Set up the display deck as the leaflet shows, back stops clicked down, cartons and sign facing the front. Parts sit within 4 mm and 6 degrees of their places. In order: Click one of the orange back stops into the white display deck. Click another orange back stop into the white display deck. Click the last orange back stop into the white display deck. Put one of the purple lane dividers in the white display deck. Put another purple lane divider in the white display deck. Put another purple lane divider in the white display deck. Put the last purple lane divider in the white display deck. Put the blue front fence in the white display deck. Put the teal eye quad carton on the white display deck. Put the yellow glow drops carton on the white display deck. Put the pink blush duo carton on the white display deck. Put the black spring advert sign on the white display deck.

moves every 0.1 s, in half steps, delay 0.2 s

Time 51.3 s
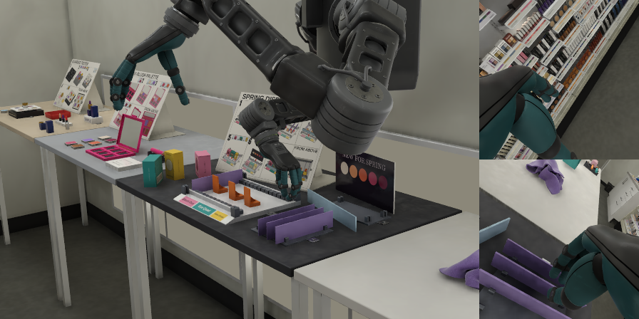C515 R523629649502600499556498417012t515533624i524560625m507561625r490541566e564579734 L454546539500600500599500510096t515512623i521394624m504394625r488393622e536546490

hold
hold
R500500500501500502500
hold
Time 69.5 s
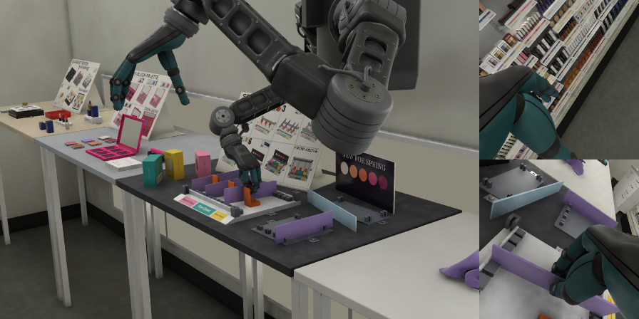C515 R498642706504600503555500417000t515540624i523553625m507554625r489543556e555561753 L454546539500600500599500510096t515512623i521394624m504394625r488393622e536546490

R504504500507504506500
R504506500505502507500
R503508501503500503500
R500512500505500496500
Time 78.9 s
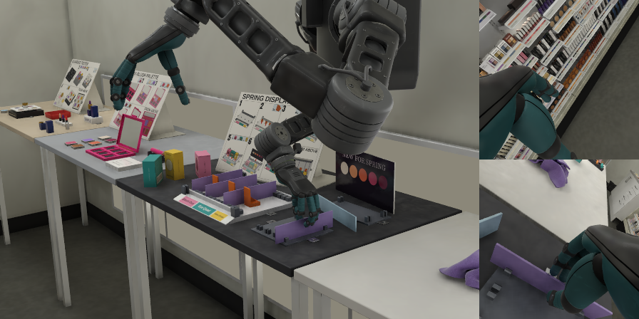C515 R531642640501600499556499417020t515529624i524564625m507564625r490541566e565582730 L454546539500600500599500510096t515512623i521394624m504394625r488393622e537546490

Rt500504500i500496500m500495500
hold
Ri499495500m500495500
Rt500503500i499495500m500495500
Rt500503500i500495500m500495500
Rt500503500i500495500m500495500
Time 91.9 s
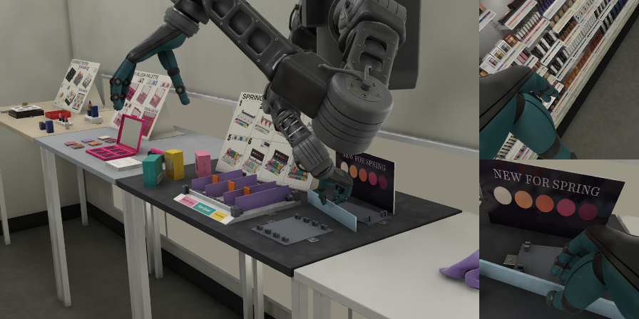C515 R553643677486591540594500534021t515529624i524565625m507565625r490540566e522580731 L454546539500600500599500510096t515512623i521394624m504394625r488393622e537546490

hold
hold
Rt500505500i500496500m500495500
hold
Ri500495500m500495500
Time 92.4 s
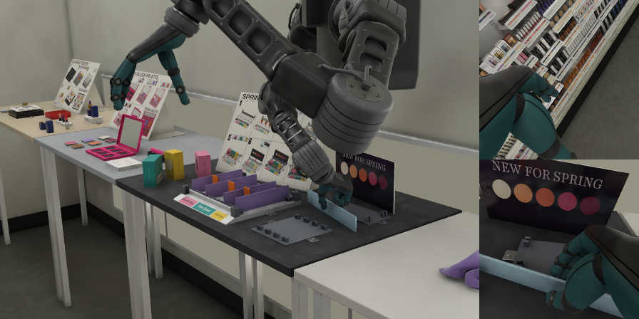C515 R553646677486591540594500534021t515529624i524565625m507565625r490540566e520580730 L454546539500600500599500510096t515512623i521394624m504394625r488393622e537546490

Rt500504500i500495500m500494500
Ri500495500m500495500
Rt500503500i500495500m500494500
Rt500504500i500495500m500494500
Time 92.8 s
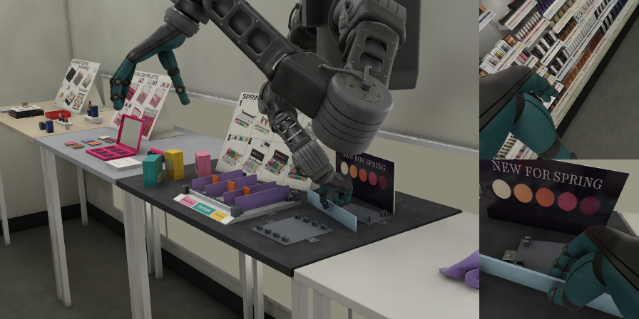C515 R553646677486591540594500534010t515534624i524559625m507558626r490540566e520580730 L454546539500600500599500510096t515512623i521394624m504394625r488393622e537546490

Ri500495500
Rt500502499i500499499m500498498
Rt501507497i499498498m499496497r500500498
Rt501513495i498496498m499494496r500500497
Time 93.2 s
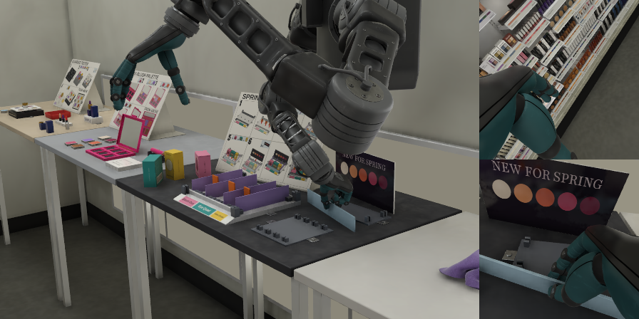C515 R553646677486591540594500534002t515537625i524553626m507553626r490540566e520580730 L454546539500600500599500510096t515512623i521394624m504394625r488393622e537546490

Rt501513495i498495498
R499496498t501512496i499494498r500500497
R499476498m499493497r500500497e484492502
R497452499498502501500e467482505
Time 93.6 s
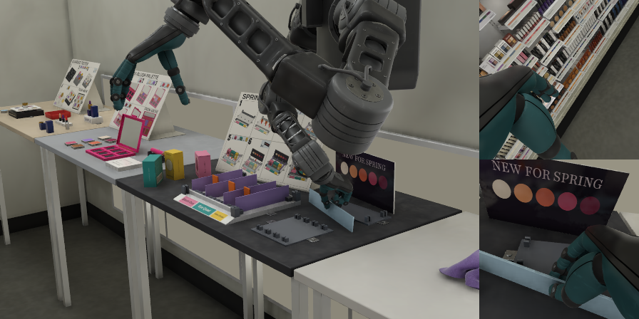C515 R553646677486591540594500534000t515538623i523554625m506552625r490540563e520580730 L454546539500600500599500510096t515512623i521394624m504394625r488393622e537546490

R491426504498508501500r500500497e448466511
R481410506500518500500e441452520
R462412512502534499500e460436545
R444428517501550497500m500494497r500501498e488426570
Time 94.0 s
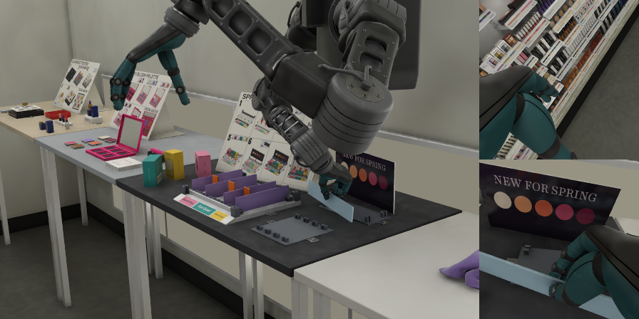C515 R553637677487591539595500532000t515538624i524553625m506552625r490541560e514576731 L454546539500600500599500510096t515512623i521394624m504394625r488393622e537546490

R435452521499560498500e510418580
R429472521500564500500
R427486522500566500500r500501499
R425496523500566500500
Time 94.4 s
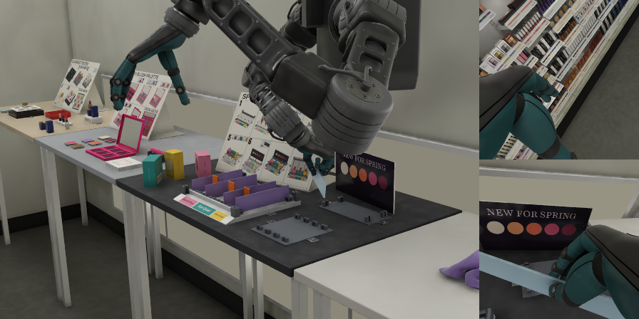C515 R543621680501591541600499500000t515538624i524553625m506552625r490541557e510561743 L454546539500600500600500510096t515512623i521394624m504394625r488393622e537546490

R426500524500566500500
R425500523499566503500
R428500524499566503500
R428500525500566500500
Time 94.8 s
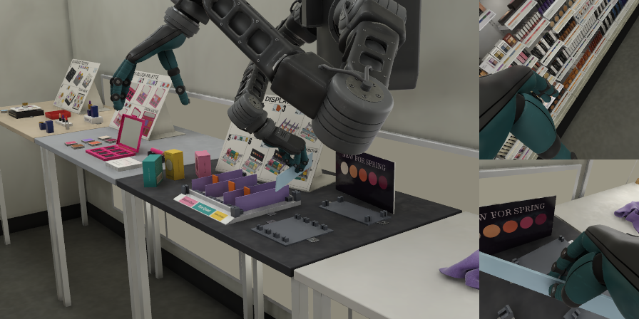C515 R528620685520591536589499454000t515538624i524553625m506552625r490542557e516545756 L454546539500600500600500510096t515512623i521394624m504394625r488393622e537546490

R428502525500566500500
R428502524499566503500
R430500525499566503500
R430500525501566502500
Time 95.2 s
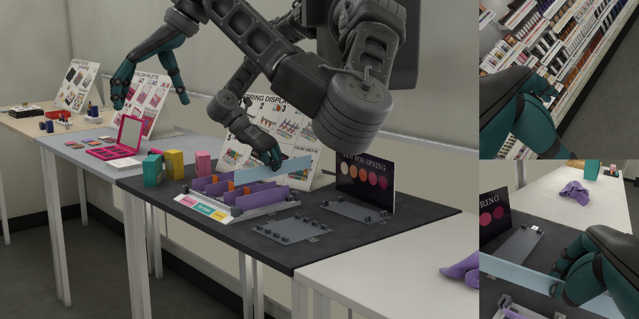C515 R513620690534591523557499417000t515538624i524553625m506552625r490542557e523535762 L454546539500600500599500510096t515512623i521394624m504394625r488393622e537546490

R430502525500566500500
R430502525498566501500
R431500527501566502500
R433500526501566502500
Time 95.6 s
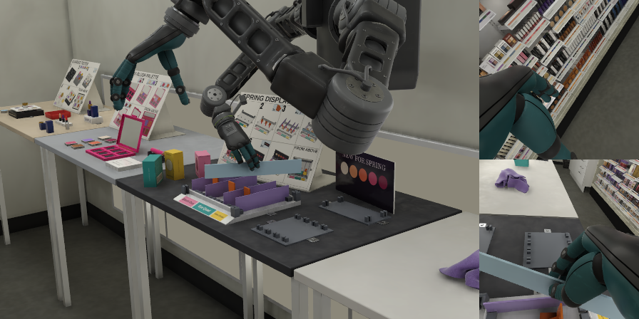C515 R498620694540591504511499401000t515538624i524553625m506552625r490542556e528527765 L454546539500600500599500510096t515512623i521394624m504394625r488393622e537546490

R434502523501564502500
R436502522501562502500
R439506521501560502500
R441510520501560502500
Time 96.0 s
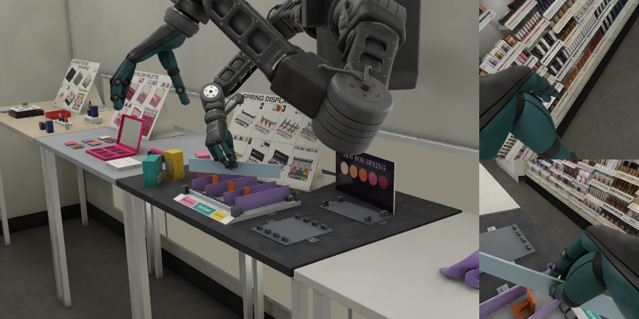C515 R484620699537592485464500407000t515538624i524553625m506552625r490542556e532522766 L454546539500600500599500510096t515512623i521394624m504394625r488393622e537546490

R445520519501556502500
R450530516501550502500
R465538510500536500500
R483540505500520500500
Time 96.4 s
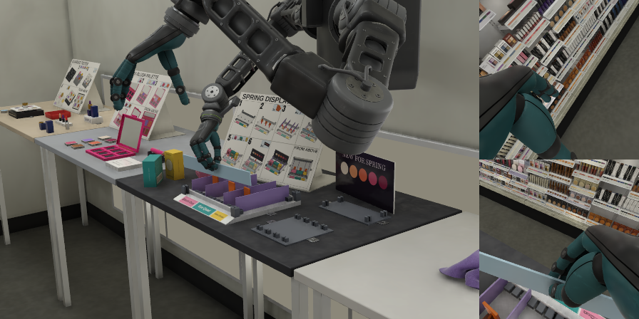C515 R471622703527592472428500431000t515538624i524553625m506552625r490542556e533521766 L454546539500600500599500510096t515512623i521394624m504394625r488393622e537546490

R493528503
R498512501501502502500
hold
hold
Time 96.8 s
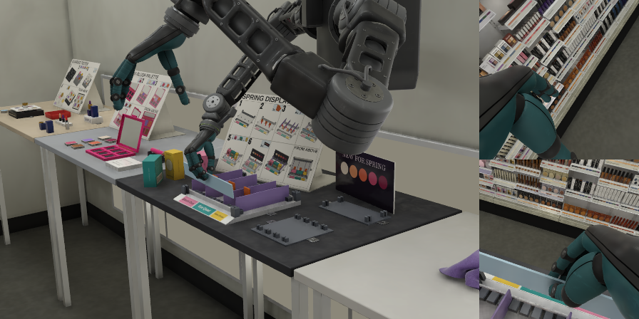C515 R465630704522592467417500444000t515538624i524553625m506552625r490542556e532525766 L454546539500600500599500510096t515512623i521394624m504394625r488393622e537546490

R505510491495496509500
R507522486490492517500
R507522491493494514500
R501512497t500512496r500501499
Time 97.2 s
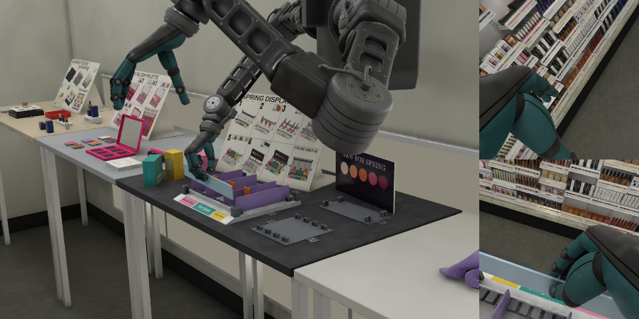C515 R465630704520592466417497444000t515538624i524553625m506552625r490542556e531525766 L454546539500600500599500510096t515512623i521394624m504394625r488393622e537546490

R498508501
R500510500
R501512497
R499510498
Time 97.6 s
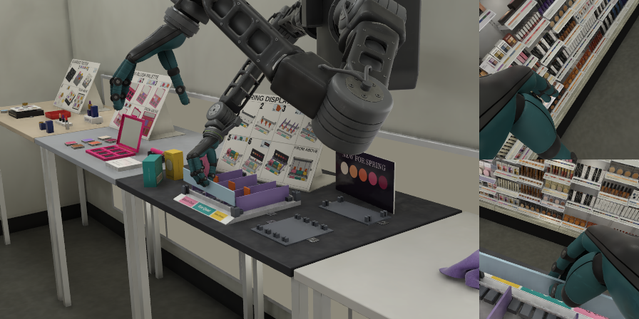C515 R466634703515592464419490442000t515538624i524553625m506552625r490543556e531528765 L454546539500600500599500510096t515512623i521394624m504394625r488393622e537546490

R500506500
hold
hold
R500500500
